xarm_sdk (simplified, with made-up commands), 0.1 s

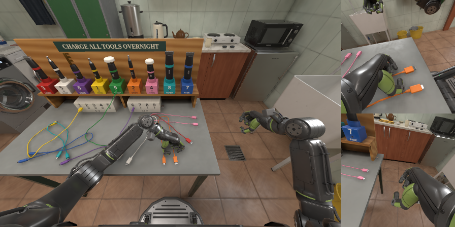R 448 -339 114, 17 43 -89, 96 -28 5, 17, tips 17 25 107, 17 69 107, 6 44 74, -10 40 66, -21 39 60. L 358 -17 -3, -44 -12 -89, -20 98 -4, 17, tips 18 -25 106, 17 -69 108, 6 -44 74, -10 -40 66, -21 -39 60. Base. Head 0 46. Camera 102 -2 556, 70 0 -72, 0 -100 0
right.set_servo_cartesian([447.8, -338.5, 113.6, 176.7, -27.1, 75.4])
right.set_gripper_position(148)
right.move_thumb(17.3, 24.7, 106.7)
right.move_index(17.0, 69.3, 107.4)
right.move_middle(6.4, 43.7, 74.5)
right.move_ring(-9.9, 39.9, 66.0)
right.move_little(-21.1, 39.5, 59.8)
left.set_servo_cartesian([357.8, -16.9, -2.8, -177.7, -27.0, -169.3])
left.set_gripper_position(150)
left.move_thumb(17.7, -24.6, 106.1)
left.move_index(17.1, -69.4, 108.2)
left.move_middle(6.4, -43.6, 74.1)
left.move_ring(-9.9, -40.3, 66.2)
left.move_little(-21.1, -39.4, 59.7)
base.move(0.0, 0.0, 0.0)
head.move(0.0, 45.9)

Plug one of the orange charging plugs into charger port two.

right.set_servo_cartesian([447.8, -338.3, 113.8, 176.7, -27.1, 75.4])
right.set_gripper_position(153)
right.move_thumb(17.4, 24.8, 106.7)
right.move_index(16.9, 69.3, 107.4)
right.move_middle(6.4, 43.8, 73.9)
right.move_ring(-9.9, 39.9, 65.5)
right.move_little(-21.6, 39.5, 59.0)
left.set_servo_cartesian([357.7, -16.5, -5.7, -177.7, -26.9, -169.3])
left.set_gripper_position(155)
left.move_thumb(17.4, -24.1, 106.3)
left.move_middle(6.5, -43.7, 74.2)
left.move_ring(-10.0, -40.4, 65.9)
left.move_little(-21.5, -39.6, 58.9)
base.move(0.0, 0.2, 0.0)
head.move(-0.1, 45.8)
